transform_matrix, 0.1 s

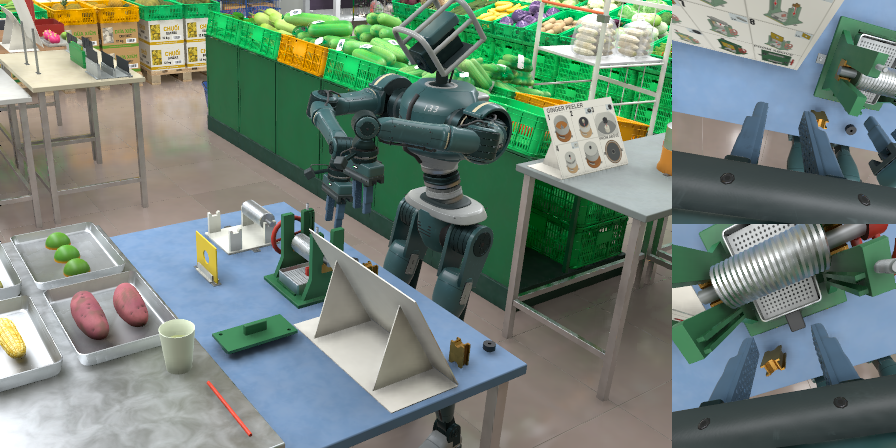R 498 99 1041, 11 0 -99, -21 -98 -2, 52. L 554 293 1164, 0 1 -100, -5 -100 -1, 31. Base. Camera 1632 1635 1861, -55 -74 -40, -81 59 3
right matrix: 0.972 -0.207 0.113 0.498 -0.208 -0.978 -0.003 0.099 0.111 -0.021 -0.994 1.041; gripper: 0.052
left matrix: 0.999 -0.047 -0.001 0.554 -0.047 -0.999 0.007 0.293 -0.002 -0.007 -1.000 1.164; gripper: 0.031
base: 0.000 0.000 0.000

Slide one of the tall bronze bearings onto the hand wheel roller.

right matrix: 0.989 0.018 0.147 0.489 0.019 -1.000 0.000 0.106 0.147 0.003 -0.989 1.031
left matrix: 0.999 -0.046 -0.001 0.554 -0.046 -0.999 0.008 0.293 -0.001 -0.008 -1.000 1.164
